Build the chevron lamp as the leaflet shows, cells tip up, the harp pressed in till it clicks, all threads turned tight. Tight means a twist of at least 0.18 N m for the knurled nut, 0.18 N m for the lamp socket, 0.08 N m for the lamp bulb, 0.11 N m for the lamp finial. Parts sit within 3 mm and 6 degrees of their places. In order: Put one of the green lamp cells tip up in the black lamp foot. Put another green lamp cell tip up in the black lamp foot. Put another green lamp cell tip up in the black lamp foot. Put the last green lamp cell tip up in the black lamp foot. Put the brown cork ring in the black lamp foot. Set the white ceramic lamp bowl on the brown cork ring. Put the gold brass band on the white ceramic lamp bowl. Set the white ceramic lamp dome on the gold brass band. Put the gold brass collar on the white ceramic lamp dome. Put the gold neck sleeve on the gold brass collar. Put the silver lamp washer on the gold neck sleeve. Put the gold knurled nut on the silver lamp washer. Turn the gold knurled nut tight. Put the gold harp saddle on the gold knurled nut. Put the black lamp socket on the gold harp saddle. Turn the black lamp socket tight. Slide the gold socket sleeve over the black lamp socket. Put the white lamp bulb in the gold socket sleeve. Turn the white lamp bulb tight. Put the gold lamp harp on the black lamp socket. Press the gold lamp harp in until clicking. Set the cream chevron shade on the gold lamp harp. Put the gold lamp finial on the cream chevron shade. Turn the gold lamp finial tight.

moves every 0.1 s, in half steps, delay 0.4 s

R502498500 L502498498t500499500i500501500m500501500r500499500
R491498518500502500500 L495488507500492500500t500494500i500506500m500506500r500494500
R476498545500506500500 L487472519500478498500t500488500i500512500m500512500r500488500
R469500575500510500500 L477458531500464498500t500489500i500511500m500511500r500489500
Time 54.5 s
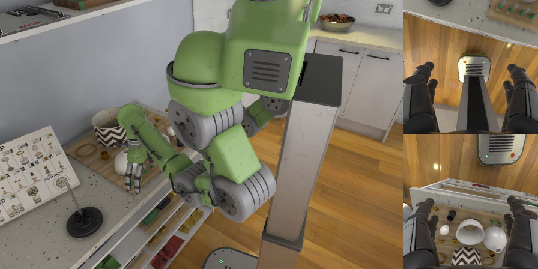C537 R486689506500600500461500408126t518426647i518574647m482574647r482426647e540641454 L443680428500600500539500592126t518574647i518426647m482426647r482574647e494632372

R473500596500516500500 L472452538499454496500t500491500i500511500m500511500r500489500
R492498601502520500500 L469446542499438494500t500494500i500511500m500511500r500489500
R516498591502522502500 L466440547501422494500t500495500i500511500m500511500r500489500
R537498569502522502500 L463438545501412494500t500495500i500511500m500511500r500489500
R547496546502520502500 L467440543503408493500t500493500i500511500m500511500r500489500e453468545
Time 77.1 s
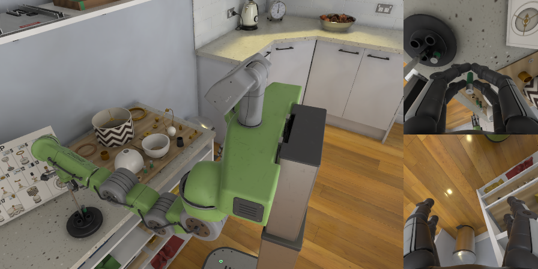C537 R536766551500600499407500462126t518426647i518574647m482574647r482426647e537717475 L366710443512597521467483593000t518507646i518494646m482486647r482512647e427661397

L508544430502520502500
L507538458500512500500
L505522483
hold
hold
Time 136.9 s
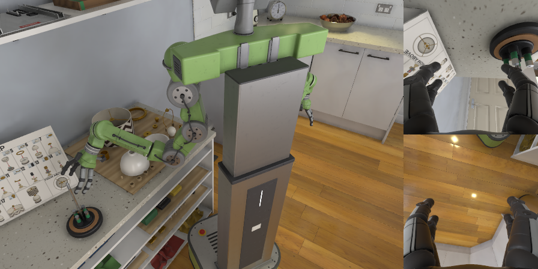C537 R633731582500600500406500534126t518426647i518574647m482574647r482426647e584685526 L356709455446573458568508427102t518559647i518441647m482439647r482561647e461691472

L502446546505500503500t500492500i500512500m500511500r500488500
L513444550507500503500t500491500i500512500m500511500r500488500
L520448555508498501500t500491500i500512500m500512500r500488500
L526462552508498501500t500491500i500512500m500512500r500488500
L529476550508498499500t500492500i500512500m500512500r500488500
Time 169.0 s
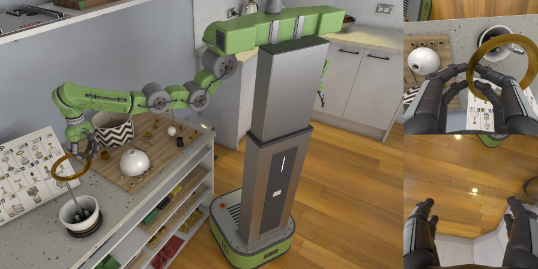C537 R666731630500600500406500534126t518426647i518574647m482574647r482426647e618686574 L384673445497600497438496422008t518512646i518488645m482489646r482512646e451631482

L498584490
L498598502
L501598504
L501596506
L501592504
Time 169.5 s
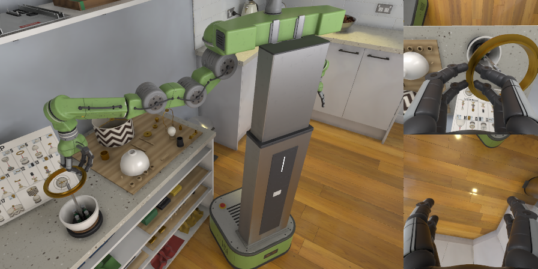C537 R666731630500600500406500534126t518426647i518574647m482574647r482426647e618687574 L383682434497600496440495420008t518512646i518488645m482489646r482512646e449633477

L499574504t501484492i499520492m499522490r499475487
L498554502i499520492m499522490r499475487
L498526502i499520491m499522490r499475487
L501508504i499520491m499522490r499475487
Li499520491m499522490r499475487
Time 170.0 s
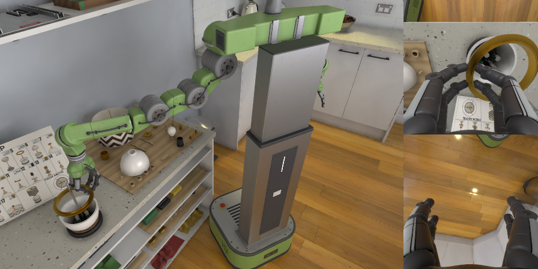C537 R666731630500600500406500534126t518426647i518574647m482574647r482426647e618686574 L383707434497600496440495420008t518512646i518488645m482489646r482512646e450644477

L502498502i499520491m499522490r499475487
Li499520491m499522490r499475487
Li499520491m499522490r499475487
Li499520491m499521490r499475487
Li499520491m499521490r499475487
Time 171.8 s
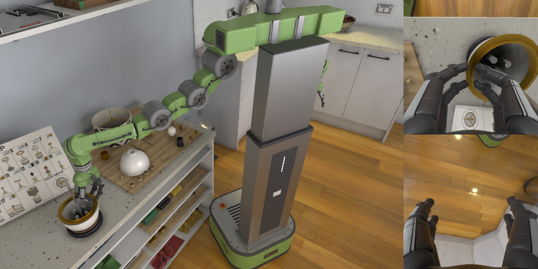C537 R666731630500600500406500534126t518426647i518574647m482574647r482426647e618687574 L383717435495600494440492420008t519512646i518488646m482489646r482512646e452650479

L502498500500500500500t500501500i500498500m500498500r500501500
Lt500501500i500498500m500498500r500501500
Lt500502500i500497500m500498500r500502500
Lt500506500i500494500m500493500r500506499
hold
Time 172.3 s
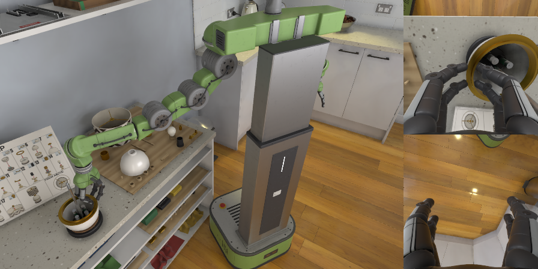C537 R666731630500600500406500534126t518426647i518574647m482574647r482426647e618687574 L383718434494600493440491421012t519514646i518486646m482487646r482514647e452650479

Lr500504500
hold
Li500499500
hold
hold
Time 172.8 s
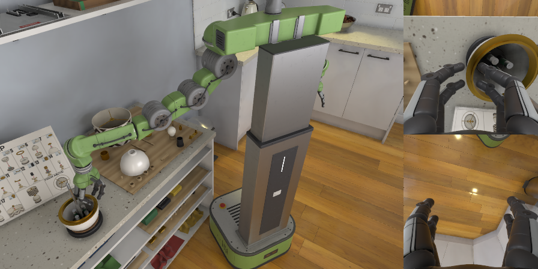C537 R666731630500600500406500534126t518426647i518574647m482574647r482426647e618687574 L383718434495600494440492421024t519520646i518480646m482480647r482520646e452650479

L507476503t500506500i500494500m500494500r500506500
L511458506499500504500t500510500i500490500m500490500r500510500
L527464515492500514500
L546484528487500521500e576604547
L557496534484500523500
L555500535484500525500m500499500r500501500
L548502530486500523500
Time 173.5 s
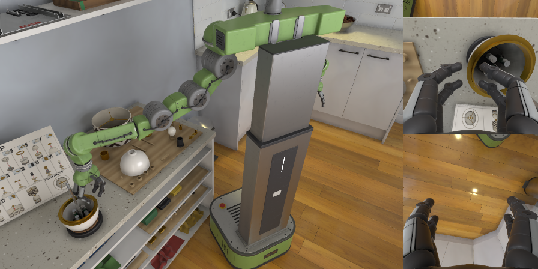C537 R666731630500600500406500534126t518426647i518574647m482574647r482426647e618687574 L384712435492599492440489421039t519528646i518473646m482473647r482527647e457656482

L541506527489500516500
L527504515494500509500
L511504506
L502500500
Re498486498 Le498500498
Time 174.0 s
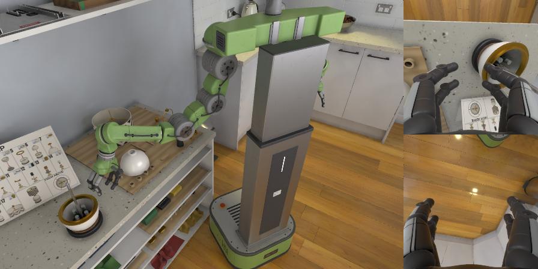C537 R667731630500600500406500534126t518426647i518574647m482574647r482426647e618687574 L396711443471593479445466424045t519530646i518470646m482469647r482531647e478678495

hold
hold
hold
R502494500 L502492500
R502480500e500480500 L502480500e500480500
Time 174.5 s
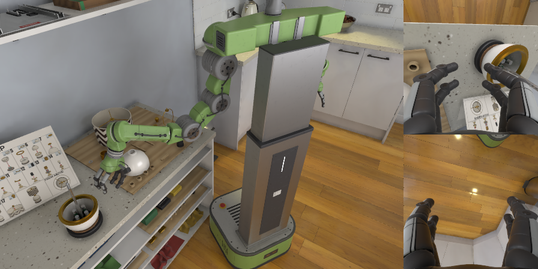C537 R667731630500600500406500534126t518426647i518574647m482574647r482426647e617685574 L398712444469592477446463424045t519530646i518469646m482469647r482531647e480679497

R500464500e500460500 L500464500e502460502
R500450500e500446500 L500450500e502446502
R500444500e500446500 L502444500e500446500
R502438500e502446502 L502438500e498446498
R502446500e500450502 L502442500e498450498
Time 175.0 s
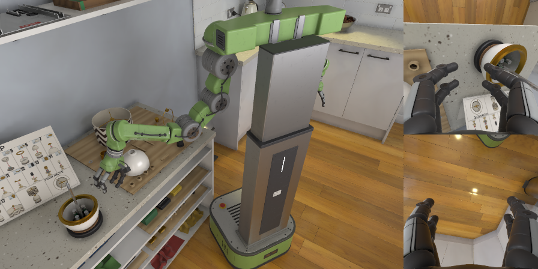C537 R667728630500600500406500534126t518426647i518574647m482574647r482426647e617681574 L398709444469592477446463424045t519530646i518469646m482469647r482531647e480675496

R502454500e500454500 L500450500e500454500
R500458500e500456500 L500456500e500456500
R500464500e500458498 L500464500e502458502
R500480500e498470498 L502478500e504470501
hold
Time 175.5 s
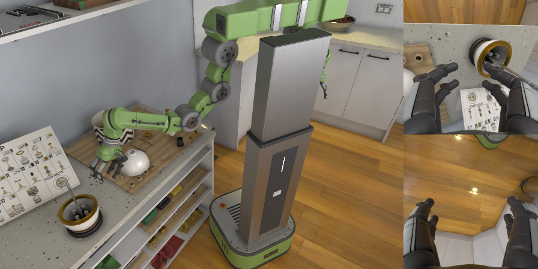C537 R667714630500600500406500534126t518426647i518574647m482574647r482426647e618668574 L399694444469592477446463424045t519530646i518469646m482469647r482531647e480662496

hold
hold
hold
R502498500
L502500512
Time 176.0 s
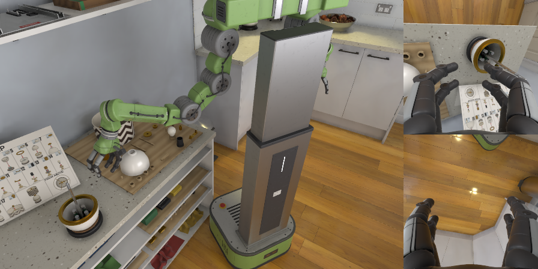C537 R666708630500600500406500534126t518426647i518574647m482574647r482426647e617662574 L399689444469592477446463424045t519530646i518469646m482469647r482531647e480656497

L505502530502504498500
L510506547503506495500
L513510559505508493500
L515514572508510488500
L517520593511514484500
L519530606512518477500
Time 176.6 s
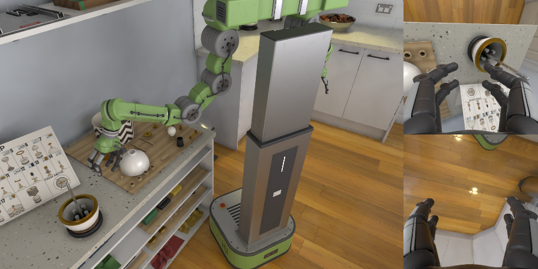C537 R666708630500600500406500534126t518426647i518574647m482574647r482426647e617662574 L399689448469593478444464425045t519530646i518469646m482469647r482531647e481656499

L520536612514522475500
L520542612514522475500
L520546610512520476500
L518548602509518480500
L516546589507514484500
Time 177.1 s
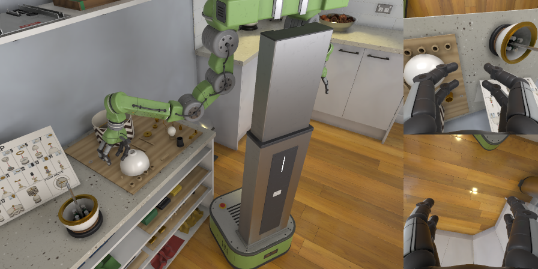C537 R667708630500600500406500534126t518426647i518574647m482574647r482426647e617662574 L404695471480597489432478430045t519530646i518469646m482469647r482531647e484657506

L514538569506510489500
L511528549505506493500
L507516529
L504506513
hold
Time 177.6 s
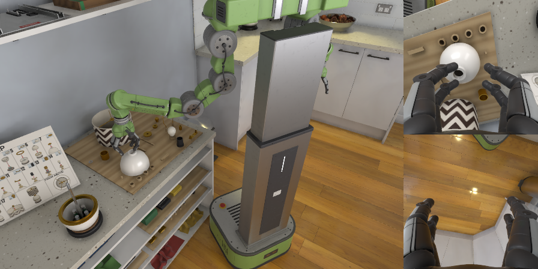C537 R666708630500600500406500534126t518426647i518574647m482574647r482426647e617662574 L408707498497600498419497441045t519530646i518469646m482469647r482531647e485659513

hold
hold
L500500498500500498500
hold
L500506498
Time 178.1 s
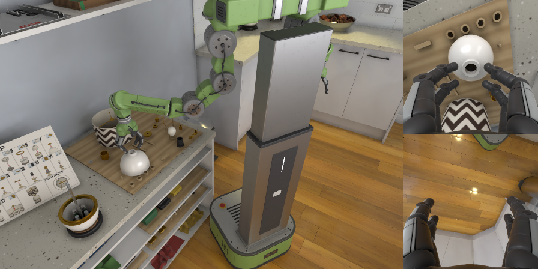C537 R667708630500600500406500534126t518426647i518574647m482574647r482426647e617662574 L410710504499600500418499443045t519530646i518469646m482469647r482531647e485660514

L500516498
L500524498
L502526498
L502524498
L502520498
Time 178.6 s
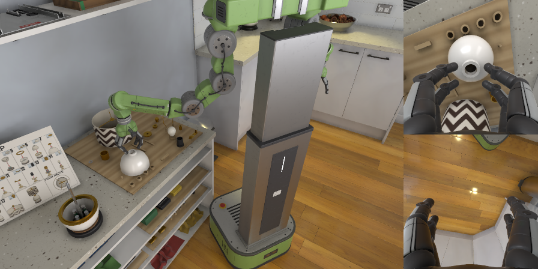C537 R667708630500600500406500534126t518426647i518574647m482574647r482426647e617662574 L410712504500600500418500443045t519530646i518469646m482469647r482531647e485660514

L500512500
hold
hold
Lt500498500i500502500m500503500r500497500
Lt500492500i500508500m500508500r500491500
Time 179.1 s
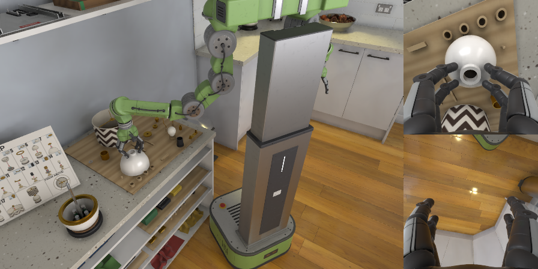C537 R667708630500600500406500534126t518426647i518574647m482574647r482426647e617662574 L409717503500600500418500443045t519530646i518469646m482469647r482531647e485662514

Lt500489500i500512500m500512500r500488500
Lt500489500i500511500m500511500r500489500
L502500498t500495499i500510498m500509498r500491498
Lt500488495i500520492m500520492r500480492
Lt500480491i500529486m500529486r500471486
Lt500479491i500530486m500527487r500472486
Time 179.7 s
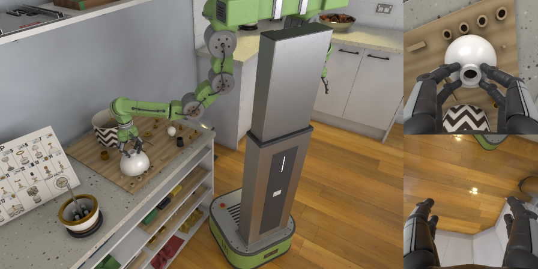C537 R667708630500600500406500534126t518426647i518574647m482574647r482426647e617662574 L409717504500600500418500443028t519520647i518477647m482478647r482521647e485662514

Lr500474488
Lt499481491
hold
Lr500474487
hold
L501500496
L501480494
L498452488
L492420469500498500500
L490402447
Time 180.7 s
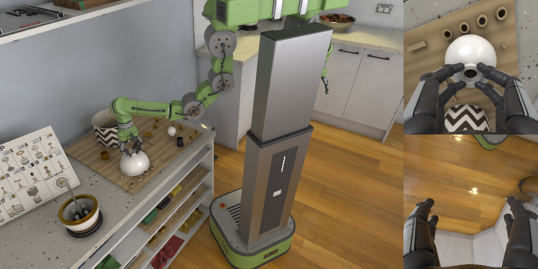C537 R667708630500600500406500534126t518426647i518574647m482574647r482426647e617662574 L409717504500600500418500443020t520517645i518481645m482484645r482515645e485662514

L486386431500496500500
L483380426500494500500
L482380422500492500500
L482384420500492500500
L481384418500492500500
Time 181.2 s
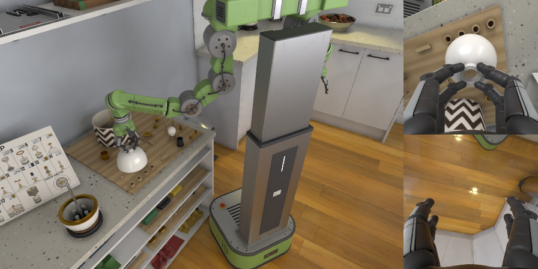C537 R666708630500600500406500534126t518426647i518574647m482574647r482426647e617662574 L408701496501600500419500442020t520517645i518481645m482485645r482515645e480654510

L483386418498492500500
L486394421498492500500i501529487m501525488r501475488
L487404427500492500500
L491422441
L494442454498496502500
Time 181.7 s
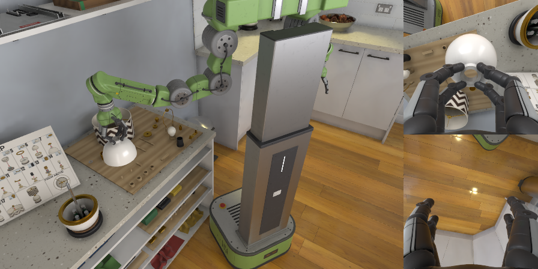C537 R666708630500600500406500534126t518426647i518574647m482574647r482426647e617662574 L403672475501600501423501436020t520517645i518481645m482485645r482515645e470632500

L496456466
L497462472
Re500502500 L499474484t498482491i501529486m501524487r501475487e501448496
Li501529486m501524487r501475487e507462503
Li501529486m501524487r501475487
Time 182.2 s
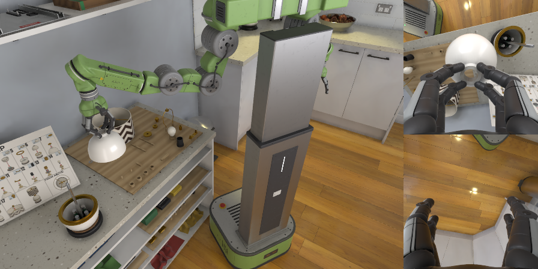C537 R666708630500600500406500534126t518426647i518574647m482574647r482426647e617662574 L400652459501600500427501432020t520517645i518481645m482485645r482515645e464616491

Lt498481491i501529486m501524487r501475487
Li501529486m501524487r501475487
Li501529486m501524487r501475487
Li501529486m501524487r501475487 B498504500
Li501529486m501524487r501475487 B491514500
